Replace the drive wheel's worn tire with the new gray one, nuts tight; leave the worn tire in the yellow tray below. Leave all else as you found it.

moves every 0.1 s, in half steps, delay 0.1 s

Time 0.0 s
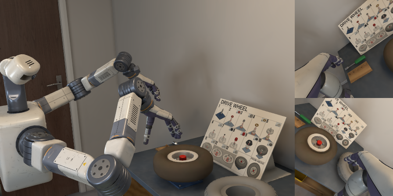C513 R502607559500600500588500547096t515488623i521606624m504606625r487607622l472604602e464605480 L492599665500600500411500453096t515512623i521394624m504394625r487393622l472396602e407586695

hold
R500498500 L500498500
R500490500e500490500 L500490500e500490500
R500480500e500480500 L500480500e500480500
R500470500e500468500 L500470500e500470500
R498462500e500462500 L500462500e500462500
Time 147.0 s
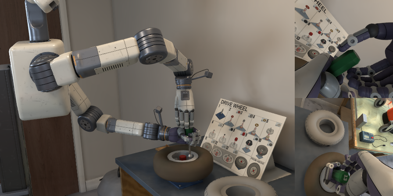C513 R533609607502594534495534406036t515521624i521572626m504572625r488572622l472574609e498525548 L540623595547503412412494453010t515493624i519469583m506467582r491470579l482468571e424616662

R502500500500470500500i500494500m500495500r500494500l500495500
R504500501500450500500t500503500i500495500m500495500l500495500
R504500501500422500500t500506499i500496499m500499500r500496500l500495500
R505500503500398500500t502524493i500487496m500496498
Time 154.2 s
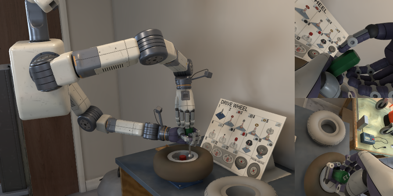C513 R533609607499594534503534406031t515523624i521568625m504569625r488570622l473572609e498525548 L541623595547503412412494453010t515493624i519469583m506467582r491470579l482468571e424616662

R504500501500420500500t500499500i500501500m500495500l500495500e498488483
R504500501500396500500t501516496i499492498m500497499r500495500l500494500
R505500503500384500500t503532488i499481494m500494497e498488467
R505500505500382500500t505543480i499474491m500491496
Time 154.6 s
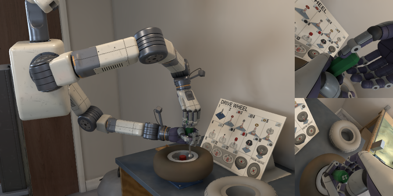C513 R534609607478594526559534427025t515527623i521569625m504566625r488564622l473566609e498523543 L540623595547503412412494453010t515493624i519469583m506467582r491470579l482468571e424616662

R503500505500380500500t505540481i499473490m500489495e500500461
R500500506501380502500t505539481i498471489m500487495r500498500l500498500
R498500508501380502500t506535484i497473490m501488495e500510461
R496500507501380502500t506530488i498477493m501490497e500512467
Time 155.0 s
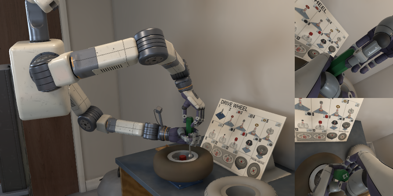C513 R534609608466594501594534495023t514529623i521569625m503566624r488562622l473564609e498524535 L541623595547503412412494453010t515493624i519469583m506467582r491470579l482468571e424616662

R494500507500380502500t505525491i499480494m501492497
R494500507500382502500t503521493i499482495m501493498
R495502505500382502500t503517495i499484496m501494498
R493502502501384502500t502514497i499486497m501496499e503534488
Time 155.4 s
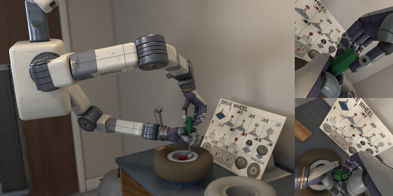C513 R534609608477594475567534566024t515528624i522569626m503565625r488562622l473564609e499530531 L541623595547503412412494453010t515493624i519469583m506467582r491470579l482468571e424616662

R492500500499386504500t502511497i499488497m501497499
R494500500500384502500t501509498i499490498m501499500
R494502500500382502500t501507499
R494502499500382502500t501510497i499489497e504532526
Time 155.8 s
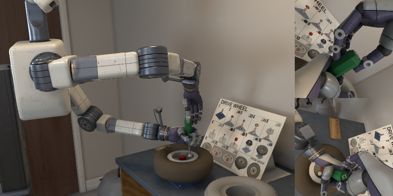C513 R533609608501594466499534594026t515526624i522568626m504565625r488562622l473564609e499538531 L541623595547503412412494453010t515493624i519469583m506467582r491470579l482468571e424616662

R495500497498380500500t501512497i499488497
R495500495498378500500i499489497
R495500495498380500500t502515496i499488497m500499499e504512542
R497500495500380500500t502516496
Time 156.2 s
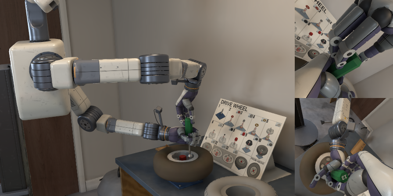C513 R533609608525594477430534563026t515526624i522568626m504565625r488562622l473564609e500542538 L541623595547503412412494453010t515493624i519469583m506467582r491470579l482468571e424616662

R500500494500378500500t502518495i499486496m500498499e499500535
R500500494500378500500t502521494i498484496m500496499
R501500494498380500500t503524493i498483495e499490529
R503500495499382498500t503523493
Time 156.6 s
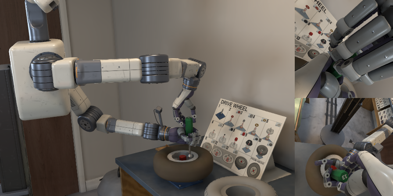C513 R533609607533594504406534490025t515527624i521568626m504565625r488562622l473564609e500542544 L540623595547503412412494453010t515493624i519469583m506467582r491470579l482468571e424616662

R505500495500380498500t503521494
R505500495500382500500t502518495i500485496e499488504
R505502497500416500500t502517495i500486496m501497499
R502500499500460498500t502515496i500487497
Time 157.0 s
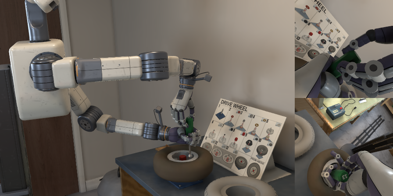C513 R533609607522594526438533429025t515527624i522568626m504565625r488562622l473564609e500540546 L541623595547503412412494453010t515493624i519469583m506467582r491470579l482468571e424616662

Rt502514496i499488497
Rt502513496m500498499
Rt502512497
Rt501508498i499492498m500499499
R500500502500502500500t500502500i500499500m501500500
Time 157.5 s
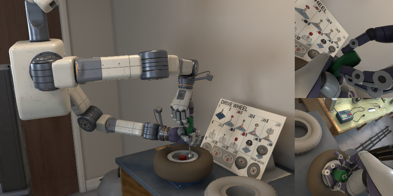C513 R533609607521594527442534426025t515526624i521568626m504565625r488562622l473564609e500540545 L541623595547503412412494453010t515493624i519469583m506467582r491470579l482468571e424616662

R500500502500512500500t500499500i500502500m500502500r500502500l500502500
R500500502500534500500t500497500i500504500m500504500r500504500l500504500
R497502503500562500500t500494500i500506500m500508501r500511500l500510500
R497502505500590498500r500511500l500511500e501506496
